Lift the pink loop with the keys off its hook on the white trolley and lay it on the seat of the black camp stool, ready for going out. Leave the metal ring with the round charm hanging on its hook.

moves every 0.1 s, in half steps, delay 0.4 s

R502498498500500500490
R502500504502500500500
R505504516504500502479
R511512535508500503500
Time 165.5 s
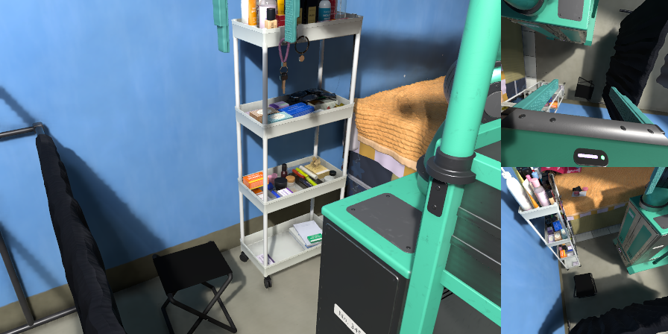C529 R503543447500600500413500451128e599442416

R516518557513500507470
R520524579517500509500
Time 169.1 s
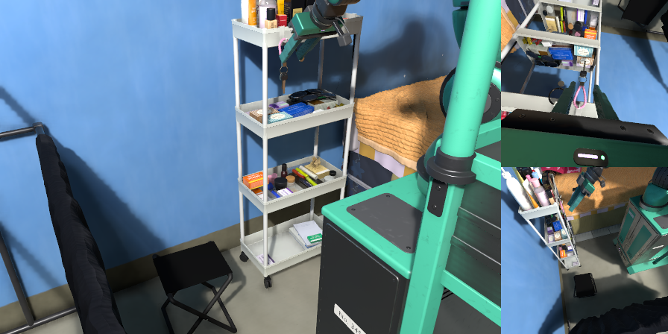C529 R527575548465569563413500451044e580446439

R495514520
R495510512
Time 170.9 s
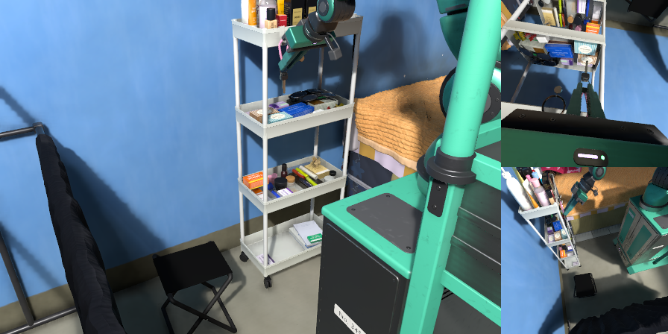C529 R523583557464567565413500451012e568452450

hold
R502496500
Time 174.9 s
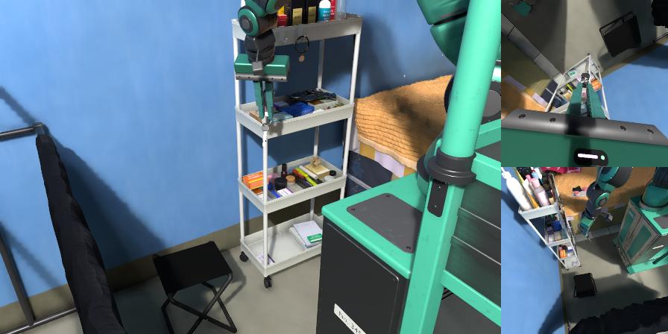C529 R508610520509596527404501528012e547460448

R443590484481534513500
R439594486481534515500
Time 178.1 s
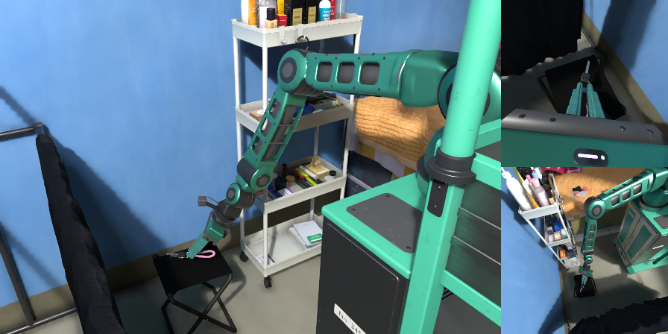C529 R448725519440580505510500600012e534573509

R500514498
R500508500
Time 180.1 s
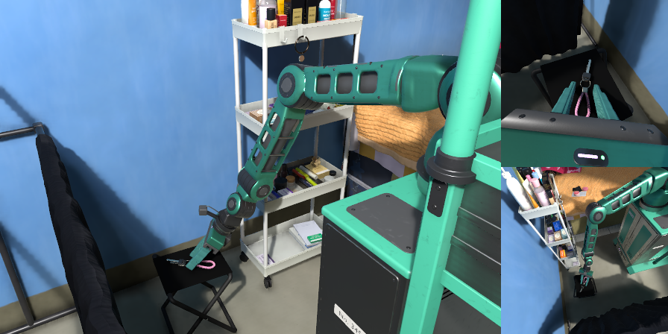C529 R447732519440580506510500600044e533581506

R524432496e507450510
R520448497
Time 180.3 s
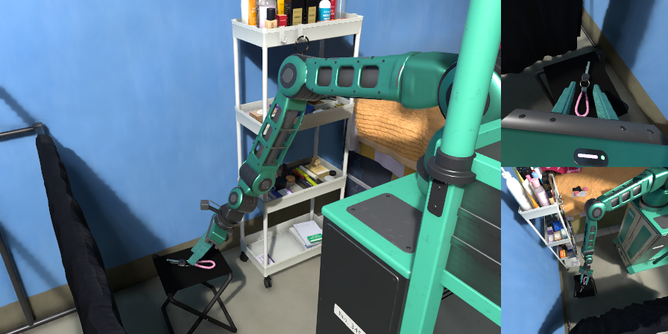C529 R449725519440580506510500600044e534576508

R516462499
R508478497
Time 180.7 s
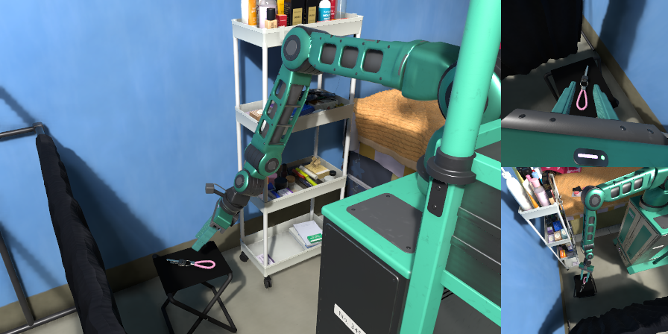C529 R454711519440580506510500599044e536560512

hold
hold
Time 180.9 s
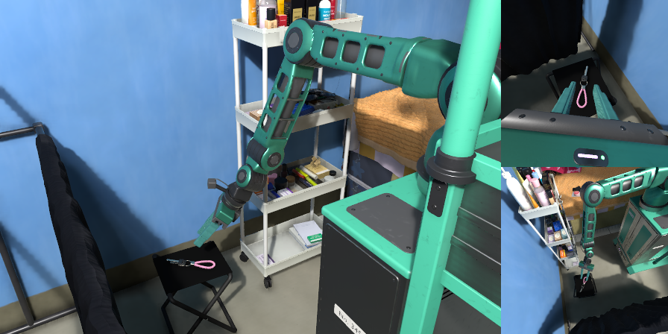C529 R456708519440580506510500600044e537556513

hold
hold
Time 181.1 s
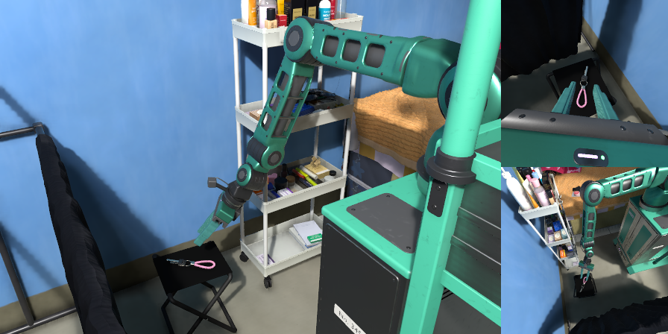C529 R456708519440580506510500600044e538555513

hold
hold
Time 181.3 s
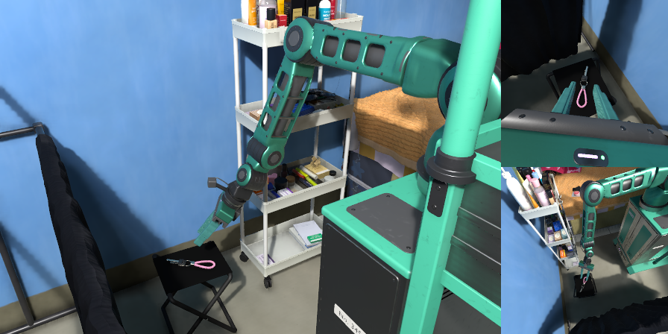C529 R456708519440580506510500600044e537555513

hold
hold
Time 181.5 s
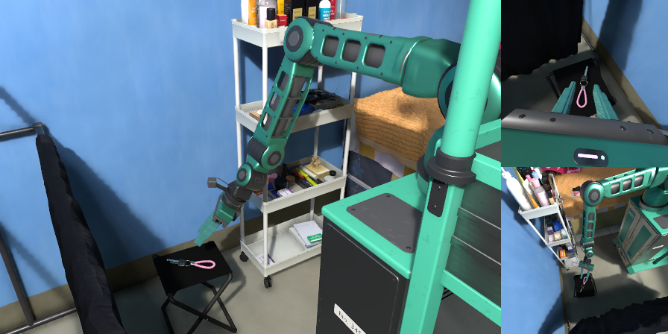C529 R456708518440580506510500600044e537555513

hold
hold
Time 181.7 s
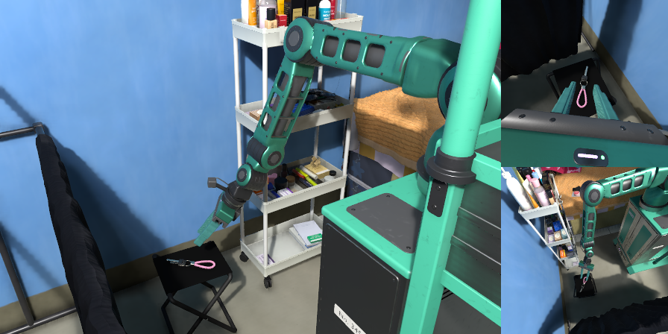C529 R456708518440580506510500600044e537555513

hold
hold
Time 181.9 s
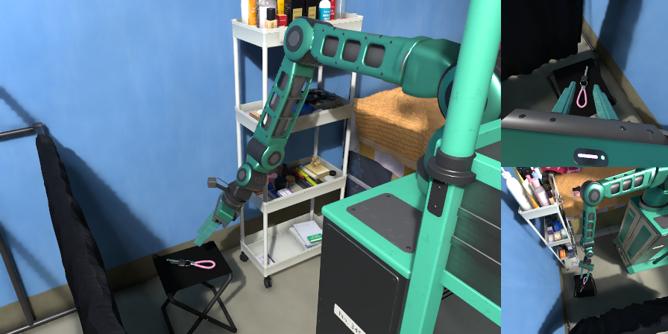C529 R456708518440580506510500600044e537555513

hold
hold
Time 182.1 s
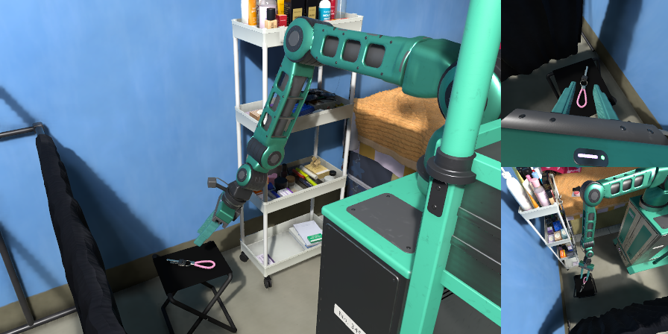C529 R456708518440580506510500600044e537555513

hold
hold
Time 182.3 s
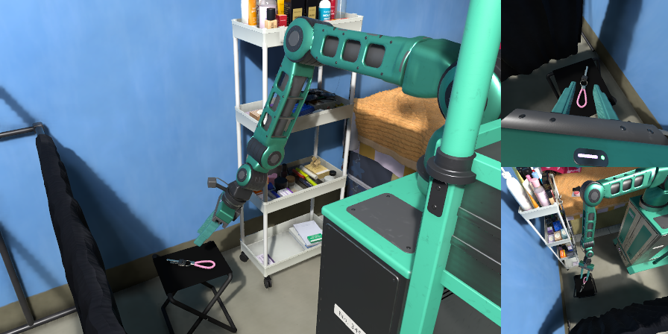C529 R456708518440580506510500600044e537555513

hold
hold
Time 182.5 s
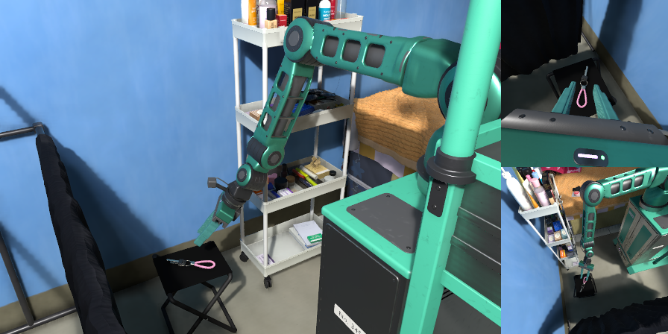C529 R456708518440580506510500600044e537555513

done
